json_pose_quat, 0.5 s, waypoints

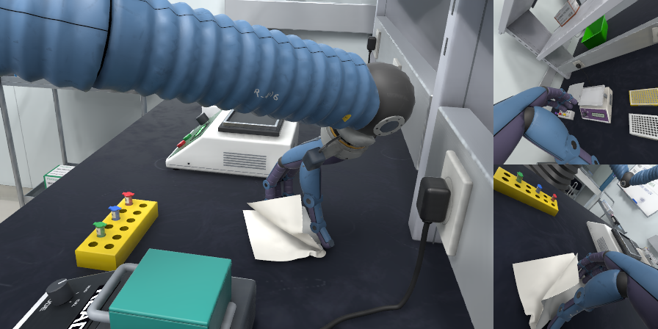R 652 -742 15, 1 -3 -100, -3 100 -3, 93, tips 15 -13 140, 22 97 141, 6 93 141, -11 90 138. L 843 -83 374, 0 0 -100, -100 0 0, 116, tips 15 27 139, 23 -111 142, 6 -111 142, -10 -112 137. Camera 239 -1185 373, 52 75 -40, 83 -56 2
{"right": {"position": [0.652, -0.742, 0.015], "rotation": [0.003, -0.017, 1.000, -0.013], "gripper": 0.093, "thumb": [0.015, -0.013, 0.140], "index": [0.022, 0.097, 0.141], "middle": [0.006, 0.093, 0.141], "ring": [-0.011, 0.090, 0.138]}, "left": {"position": [0.843, -0.083, 0.374], "rotation": [0.000, 0.708, -0.706, 0.001], "gripper": 0.116, "thumb": [0.015, 0.027, 0.139], "index": [0.023, -0.111, 0.142], "middle": [0.006, -0.111, 0.142], "ring": [-0.010, -0.112, 0.137]}}

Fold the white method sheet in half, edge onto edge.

{"right": {"position": [0.652, -0.749, 0.012], "rotation": [0.002, -0.017, 1.000, -0.009], "gripper": 0.087, "thumb": [0.015, -0.007, 0.142], "index": [0.023, 0.094, 0.142], "middle": [0.006, 0.092, 0.142]}}
